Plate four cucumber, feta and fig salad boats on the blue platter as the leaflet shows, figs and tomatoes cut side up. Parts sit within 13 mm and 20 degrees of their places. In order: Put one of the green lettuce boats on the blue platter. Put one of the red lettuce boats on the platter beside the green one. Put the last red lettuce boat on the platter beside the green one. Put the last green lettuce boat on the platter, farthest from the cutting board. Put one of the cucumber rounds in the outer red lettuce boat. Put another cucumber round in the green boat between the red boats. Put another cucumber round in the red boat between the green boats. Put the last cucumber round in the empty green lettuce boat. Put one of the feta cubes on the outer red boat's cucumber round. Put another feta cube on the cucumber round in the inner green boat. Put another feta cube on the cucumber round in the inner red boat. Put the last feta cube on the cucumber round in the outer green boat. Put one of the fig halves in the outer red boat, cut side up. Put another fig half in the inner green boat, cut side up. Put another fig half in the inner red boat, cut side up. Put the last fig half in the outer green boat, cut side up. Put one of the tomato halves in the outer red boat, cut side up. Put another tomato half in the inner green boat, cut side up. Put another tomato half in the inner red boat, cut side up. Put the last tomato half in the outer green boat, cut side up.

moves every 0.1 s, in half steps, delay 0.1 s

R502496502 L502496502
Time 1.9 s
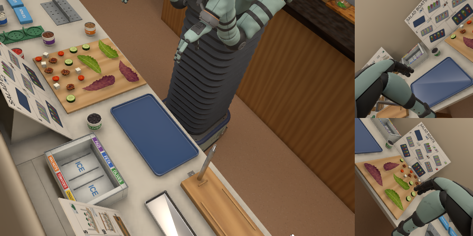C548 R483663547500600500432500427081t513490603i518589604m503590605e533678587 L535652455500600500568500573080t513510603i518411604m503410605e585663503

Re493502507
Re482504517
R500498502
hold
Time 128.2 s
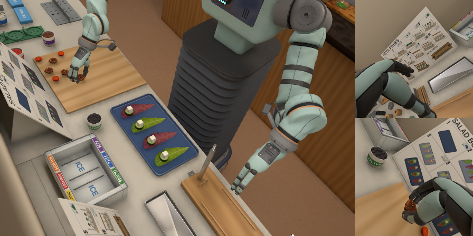C548 R449700460499600500449500414025t512522604i518560605m504559605e458614541 L570652345500600500568500573080t513510603i518411604m503410605e614659404

R618496474500448498500
R618498474500448498500e500496458
R618500474502450498500
R616500475502452500500
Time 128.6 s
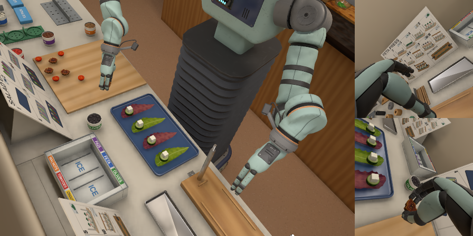C548 R477699453499600500489500401025t512521604i518559605m504558605e459614532 L570652345500600500568500573080t513510603i518411604m503410605e614659404

R608508476500458500500
R594518480500466498500
R563528489500478498500
R528532496500488498500
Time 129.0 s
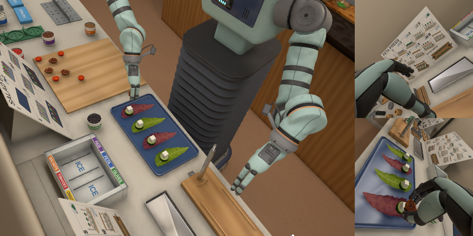C548 R499703448500600500518500402025t512521604i518559605m504558605e461619522 L570652344500600500568500573080t513510603i518411604m503410605e614659404

R508520501500494500500
R503506504
hold
R500496502
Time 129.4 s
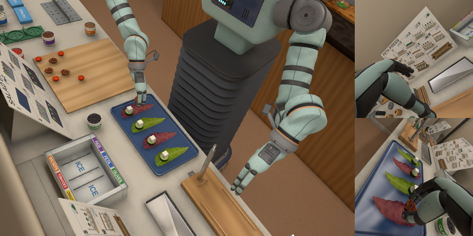C548 R501707448500600500522500402025t512521604i518559605m504558605e462621521 L570652344500600500568500573080t513510603i518411604m503410605e614659404

hold
hold
hold
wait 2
R498516502
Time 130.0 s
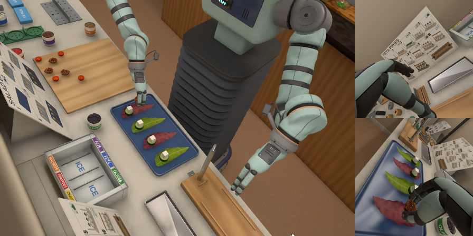C548 R501707448500600500522500402025t512521604i518559605m504558605e462621521 L570652344500600500568500573080t513510603i518411604m503410605e614659404

R498532502
R500538502498500498500
R502534502
R503518504500500500500
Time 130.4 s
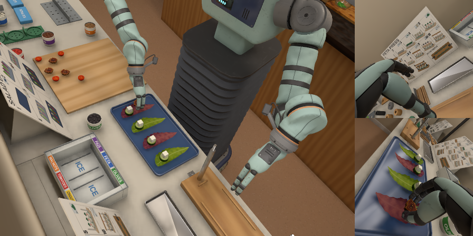C548 R501714448500600500522499402025t512521604i518559605m504558605e463628521 L570652344500600500568500573080t513510603i518411604m503410605e614659404

R503504504
hold
hold
Rt501504500i500497500
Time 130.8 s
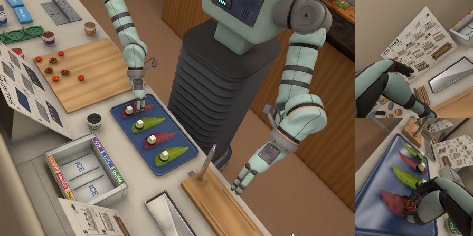C548 R501716448500600500522500402025t512521604i518559605m504558605e464628521 L570652344500600500568500573080t513510603i518411604m503410605e614659404

R500498502t500501500i500499500
Rt500499500i500501500m500501500
Rt500499500i500501500m500502500
Rt500498500i500502500m500503500
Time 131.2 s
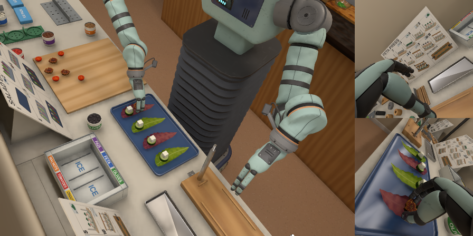C548 R501716448500600500522500402027t512520604i518560605m504559605e464628521 L570652344500600500568500573080t513510603i518411604m503410605e614659404

R500494502i500502500
R500478502
R496456503500502500500t500498500m500501500e490462498
R475434512500512500500t500497500m500501500e482446517
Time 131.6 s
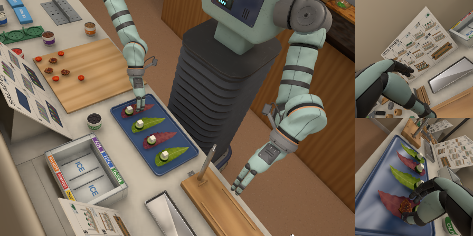C548 R500711448500600500521500402031t512518604i518562605m504562605e462624521 L570652344500600500568500573080t513510603i518411604m503410605e614659404

R449422522500524500500m500501500e478440544
R418444534500534500500t501498500e482454559
R391472544500542500500e488470569
R379488546500548500500
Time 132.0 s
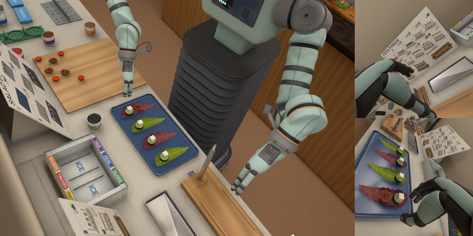C548 R486700453500600500501500400034t512516604i518563605m504562605e459616530 L570652344500600500569500573080t513510603i518411604m503410605e614659404

R377494546500552500500
R378498548500556500500
R378500548500558502500
R379498546500556502500e502494526
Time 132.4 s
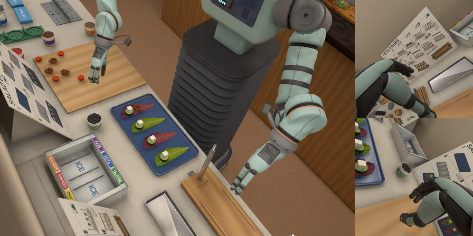C548 R455699465501600500456500410034t513516604i518563605m504562605e459613547 L570652345500600500568500573080t513510603i518411604m503410605e614659404

R380498548500556502500e502494514
R378498548500554502500e501498508
R379498546500550500500e500500498
R383502544500546500500e498506488
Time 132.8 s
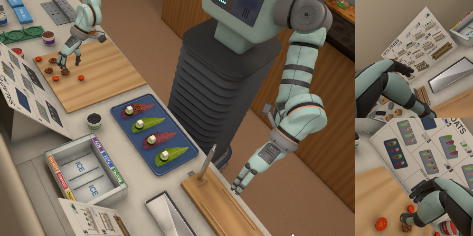C548 R428700475501600499423500436034t513516604i518563605m504562605e459612549 L570652345500600500568500573080t513510603i518411604m503410605e614659404

R395506540500538502500e499512482
R425518529501526504500e501518480
R460526516500516502500e501526478
R483518509
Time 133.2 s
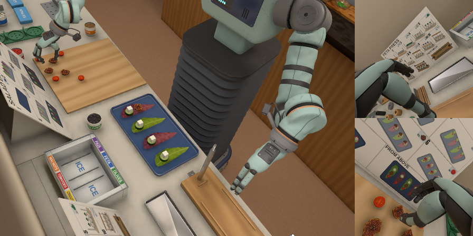C548 R411703481501600499412500453034t513516604i518563605m504562605e459614546 L570652345500600500568500573080t513510603i518411604m503410605e614658404

R498504502500502502500
R502498500
hold
R502498500t500497500i500503500m500503500
R502508500t500495500i500505500m500505500
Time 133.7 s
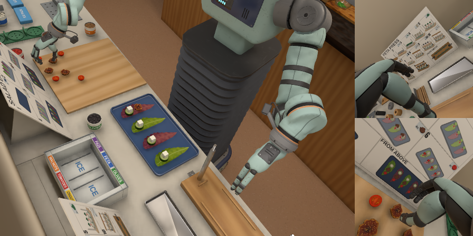C548 R409705482500600499411500454034t513516604i518563605m504562605e459616545 L570652345500600500568500573080t513510603i518411604m503410605e614659404

R502520500t500496500
R504534499
R504540501
R502536502
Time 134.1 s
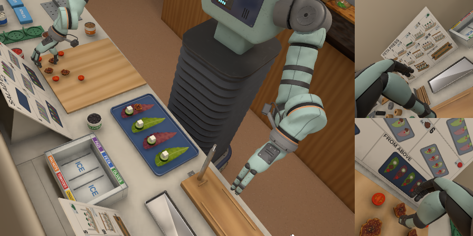C548 R410711481500600499411500454043t513512604i518567605m504567605e460622542 L570652345500600500568500573080t513510603i518411604m503410605e614659404

R502526502
R502512502
hold
hold
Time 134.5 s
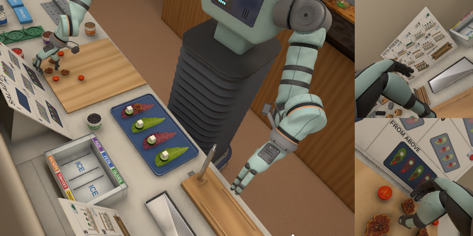C548 R409716482500600499411500454043t513511604i518567605m504567605e460625541 L570652345500600500568500573080t513510603i518411604m503410605e614659404

hold
hold
R504496499
hold
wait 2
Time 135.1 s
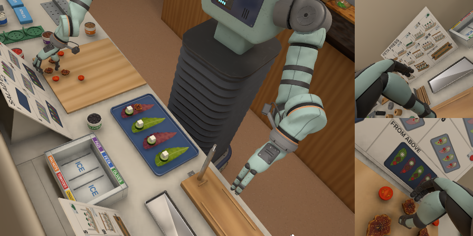C548 R410716481500600499411500454043t513511604i518567605m504567605e460625541 L570652345500600500568500573080t513510603i518411604m503410605e614659404

Rt500507500i500495500m500495500
Rt500512500i500489500m500489500
Rt500511500i500488500m500489500
Rt500503500i499499500m499500500
Rt500506498i499499499m500501499
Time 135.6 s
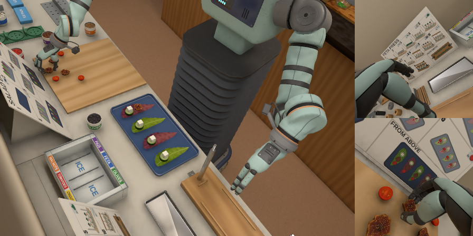C548 R410716481500600499411500454028t513519605i518559605m503559605e460625541 L570652345500600500568500573080t513510603i518411604m503410605e614659404

hold
R502486502t500507498i500495499m501496499
R502468502502500500500t500503500i500496500m500496500
R512448496502496500500
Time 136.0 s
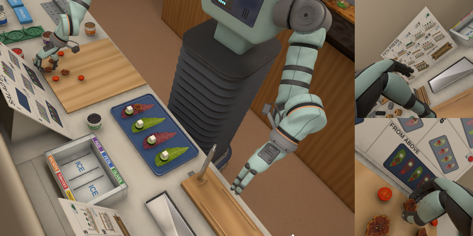C548 R410713481500600500411500454027t512521604i518559605m504561605e460622542 L570652345500600500568500573080t513510603i518411604m503410605e614659404

R529428488500488500500m500498500
R555430476500480500500t501505499e493450519
R585452461500472500500t501507499m500498500e495464509
R606474452500466500500i500497499m500497499
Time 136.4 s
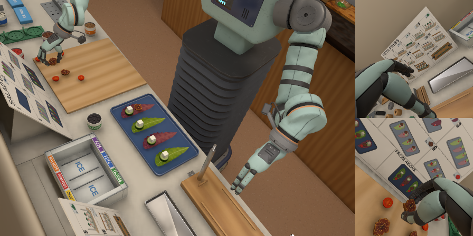C548 R421700476499600500419499442027t513520604i518559605m503560605e458613547 L570652345500600500568500573080t513510603i518411604m503410605e614659404

R612492449502462498500t500507499i500496499
R611498447502458498500
R613498447500456498500
R613498447500456498500e499506466
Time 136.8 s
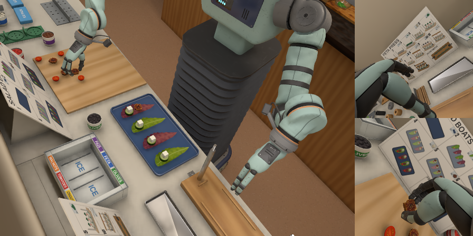C548 R443699466499600501437500422026t513521604i518559605m503560605e458613546 L570652345500600500568500573080t513510603i518411604m503410605e614659404

R613498447500456498500e500506458
R613498447500454498500e501508451
R612498449500454500500e502510447
R609498447500456500500e505510439
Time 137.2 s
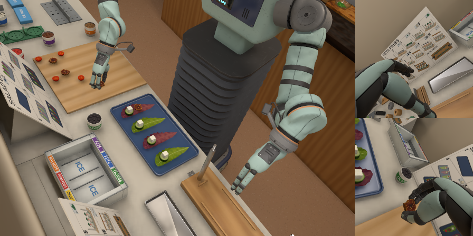C548 R467700454499600500467500406026t513521604i518559605m503560605e458615537 L570652345500600500568500573080t513510603i518411604m503410605e614659404

R611498447500458498500e508508434
R612498449500458498500e513506425
R610498449500460500500e520506418
R606502450500466500500e526512419
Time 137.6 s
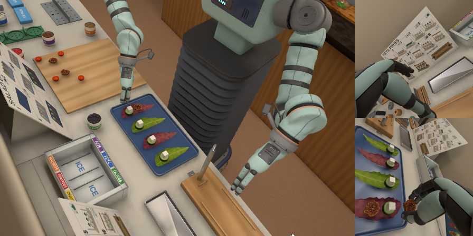C548 R492700442499600501499501400026t513521604i518559605m503560605e461617522 L570652345500600500568500573080t513510603i518411604m503410605e614659404

R600510455500470498500e531518425
R578522466500478498500e530524441
R542532484498486498500e523528466
R518528495498492500500e514522486
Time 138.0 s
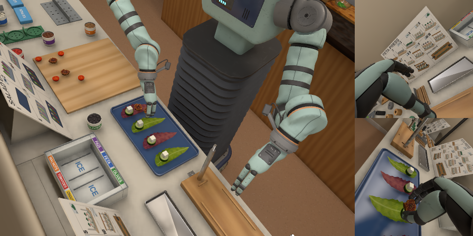C548 R512705432500600501520501402026t513521604i518559605m503560605e468622505 L570652344500600500568500573080t513510603i518411604m503410605e614659404

R504512501
hold
hold
hold
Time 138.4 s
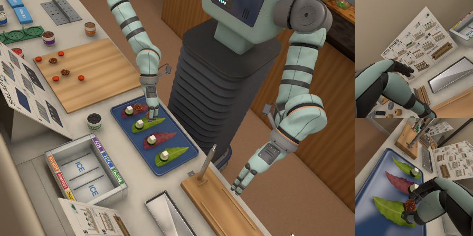C548 R512707432499600500522500402026t513521604i518559605m503560605e469624504 L570652345500600500568500573080t513510603i518411604m503410605e614659404

R500498502
hold
R499500504
hold
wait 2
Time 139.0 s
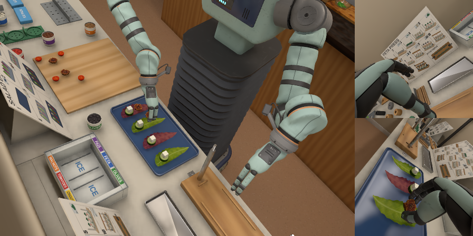C548 R512708432499600500522500402026t513521604i518559605m503560605e469624505 L570652344500600500568500573080t513510603i518411604m503410605e614659404

R500514502
R500532502500500498500
R500536502
R501532504
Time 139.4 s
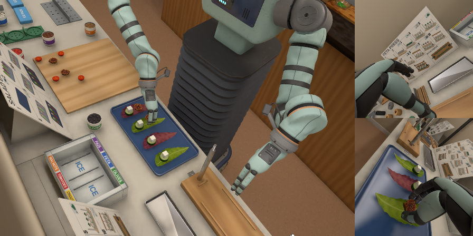C548 R512714432500600500522500402026t513521604i518559605m503560605e470629505 L570652344500600500568500573080t513510603i518411604m503410605e614659404

R501518504
hold
R500498502
hold
Rt500505499i500497500
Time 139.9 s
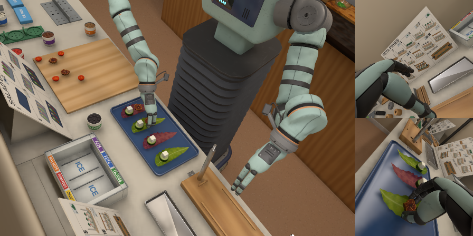C548 R512716432500600500522500402026t513521604i518559605m503560605e471631505 L570652344500600500568500573080t513510603i518411604m503410605e614659404

Rt500502500i500499500m500499500
R500498502t500499500i500501500m500501500
Rt500499500i500502500m500502500
Rt500498500i500502500m500502500
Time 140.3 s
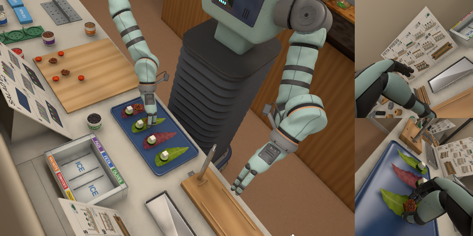C548 R512716432500600500522500402028t512520605i518559605m503561605e471631505 L570652344500600500568500573080t513510603i518411604m503410605e614659404

Rt500498500i500503500m500502500
R500494502t500498500
R500478502
R497458505t500498500m500499500
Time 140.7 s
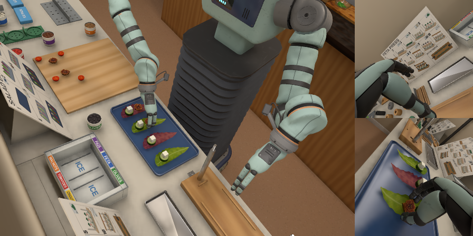C548 R512715432500600500522500402032t512518605i518562605m503563605e471630505 L570652344500600500568500573080t513510603i518411604m503410605e614659404

R480436515500508500500m500499500
R460424528500518500500
R432442546500524500500e463456562
R406468562500530500500e465468580
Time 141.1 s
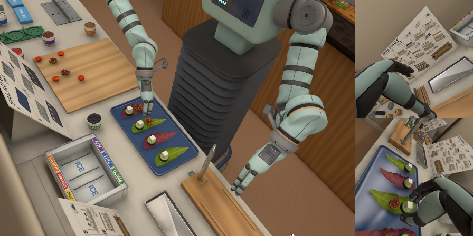C548 R505702436500600500513500401033t512516605i518562605m503562605e466623510 L570652344500600500569500573080t513510603i518411604m503410605e614659404

R395486570500536500500e473480589
R393494570500540500500e481486590
R393498570500540500500e488488585
R393500568500542500500e495490574
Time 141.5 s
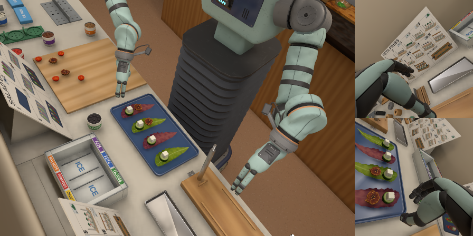C548 R479700453500600499481499402033t512516605i518562605m503562605e459617535 L570652345500600500569500573080t513510603i518411604m503410605e614659404

R395498568502544500500e498486569
R395498568502544502500e501484561
R395498568500544502500e504486552
R395498568500544500500e505488546
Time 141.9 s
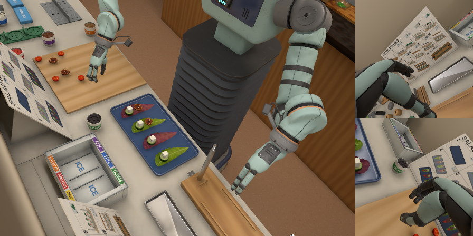C548 R458700466500600500453500412033t512516605i518562605m503562605e459614546 L570652345500600500568500573080t513510603i518411604m503410605e614659404

R397496568500544500500e505490536
R397498568500542502500e504488528
R395496568500540502500
R397498568500536502500
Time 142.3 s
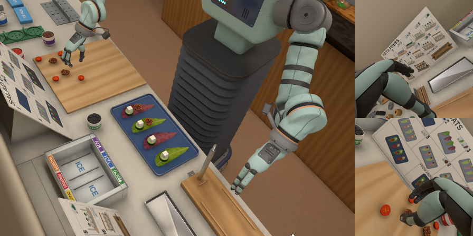C548 R434700481501600500427500432033t512516605i518562605m503562605e460611555 L570652345500600500568500573080t513510603i518411604m503410605e614659404

R401502565500532502500
R411508558500528500500
R437518540500520502500
R467524521500512502500
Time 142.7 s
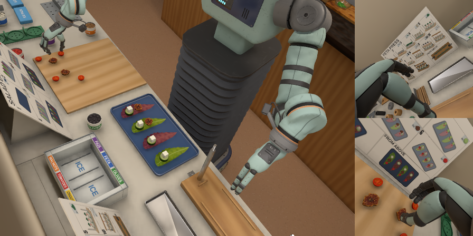C548 R411703495500600499412500452033t512516605i518562605m503562605e460612557 L570651345500600500568500573080t513510603i518411604m503410605e614659404

R487516510
hold
hold
hold
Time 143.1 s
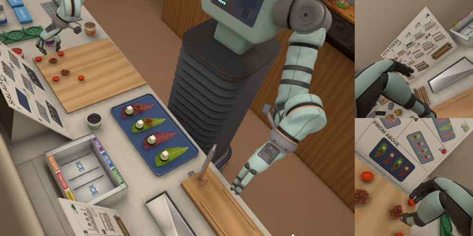C548 R409705496500600500411500454033t512516605i518562605m503562605e460614556 L570652345500600500568500573080t513510603i518411604m503410605e614659404

hold
hold
R504496499
R504496497
hold
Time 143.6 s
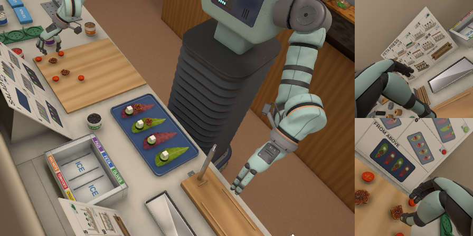C548 R410705496500600500411500454033t512516605i518562605m503562605e460614556 L570652345500600500568500573080t513510603i518411604m503410605e614659404

hold
hold
R502508502t500495500i499505500m500506500
R503522504
R503534504i500504500
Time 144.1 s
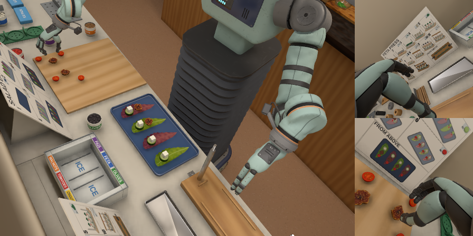C548 R410706496500600500411500454035t512515605i518563605m503563605e460614555 L570652345500600500568500573080t513510603i518411604m503410605e614659404

R503540504e501526482
R503534504
R502524502502500502500
R502512500
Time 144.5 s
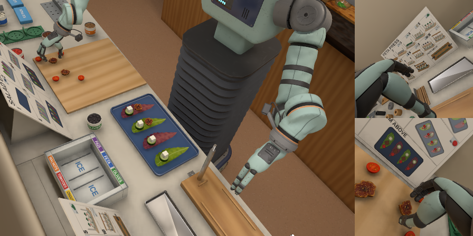C548 R410715497500600500411500454043t512512605i518567605m503568605e461621552 L570652345500600500568500573080t513510603i518411604m503410605e614659404

hold
hold
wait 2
Rt501507500i500495500m501494500
Rt501512500i500489500m501489500
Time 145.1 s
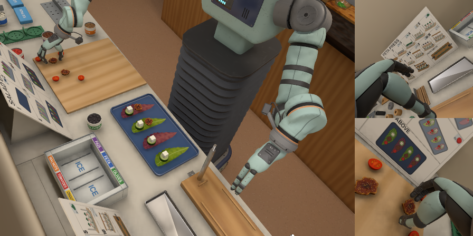C548 R410716496500600501411500454043t512512605i518567605m503568605e461622552 L570652345500600500568500573080t513510603i518411604m503410605e614659404

Ri500488500m500488500
Rt500504499i500498499m500499499
Rt500507498i499498499m500500499
Ri499499499
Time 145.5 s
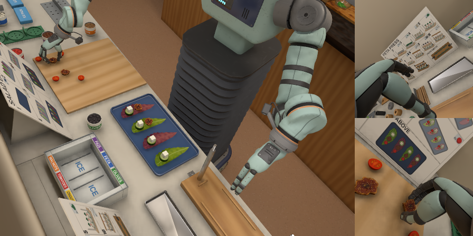C548 R410716496500600501411500454028t513519605i518558605m503559606e461622552 L570652345500600500568500573080t513510603i518411604m503410605e614659404

R502486502t500507499i500496500m500497500
R502466502m500496499
R513442492498496500500t500505499
R535424477498488500500
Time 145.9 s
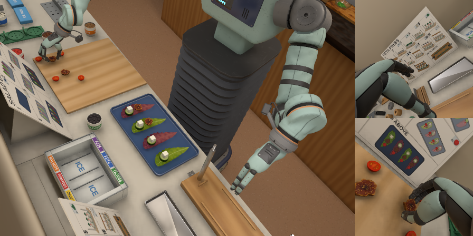C548 R410713497500600501411500454026t513521604i518559605m503561605e460619553 L570652345500600500568500573080t513510603i518411604m503410605e614659404

R563430458500480498500
R590458440502474498500
R605480428502470500500e496494484
R608492423500468500500e494506473
